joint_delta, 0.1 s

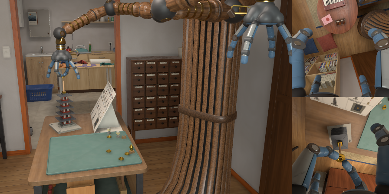R joints 91 97 -115 90 99 -65 -32, 480 -748 362, 0 2 -100, 89 46 1, 19, tips 0 -19 163, 116 0 176, 0 20 163, -115 0 177. L joints -15 88 74 117 -96 -105 -13, 471 564 607, 0 0 -100, 0 -100 0, 195, tips 0 110 179, 110 0 179, 0 -110 179, -110 0 179. Torso joints 601. Base. Camera 1467 984 721, -69 -67 -25, -70 72 1

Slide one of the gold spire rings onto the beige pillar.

R495489495490496499498486t500506496i500500500m499491494r499500500 B500500500
